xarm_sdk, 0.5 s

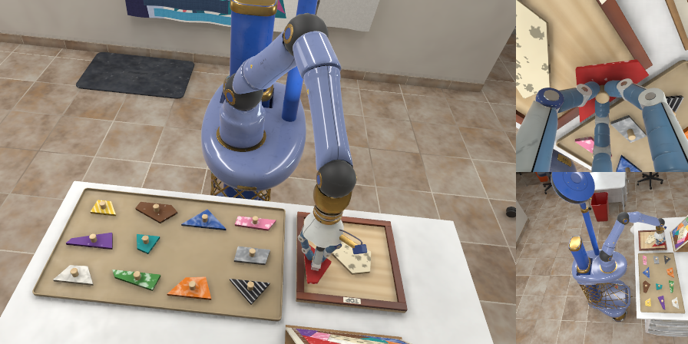R 524 222 985, 8 2 -100, 37 -93 1, 8, tips 0 -12 146, 11 6 146, -11 6 146. Base. Camera 1047 68 1788, -70 0 -72, -8 99 7
arm.set_servo_cartesian([524.1, 222.3, 985.2, 179.3, -4.7, 22.0])
arm.set_gripper_position(50)
arm.move_thumb(0.0, -11.6, 145.6)
arm.move_index(11.0, 5.8, 145.9)
arm.move_middle(-10.7, 6.5, 145.8)
base.move(0.0, 0.0, 0.0)

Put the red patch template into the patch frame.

arm.set_servo_cartesian([524.6, 229.2, 962.5, 179.7, -0.1, 20.0])
arm.set_gripper_position(0)
arm.move_thumb(0.0, -0.6, 140.0)
arm.move_index(-4.4, -3.1, 136.5)
arm.move_middle(4.0, -1.9, 136.5)
base.move(0.2, 0.2, 0.0)
